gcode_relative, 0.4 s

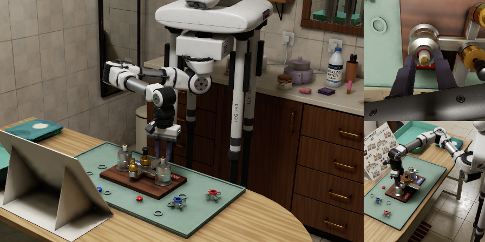R 697 35 134, 0 0 -100, 3 -100 0, 28. Base. Camera 2271 661 935, -88 -31 -36, -35 94 3

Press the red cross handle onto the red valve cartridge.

G91 G1 X4.3 Y49.2 Z33.7 A0.1 B-0.1 C-1.5 S43.6
